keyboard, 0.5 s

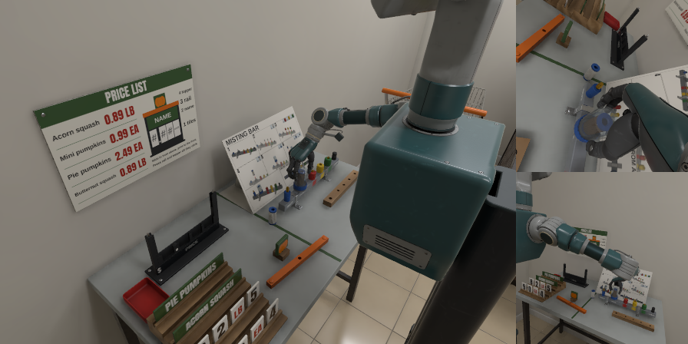R 169 711 1021, 2 100 0, -82 1 -58, 56, tips 15 11 124, 24 82 125, 6 83 125, -10 40 66, -21 39 59. Base. Camera 833, 0 57 82, 100 0 0

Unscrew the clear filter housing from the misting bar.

> d1 r1 i1 e40
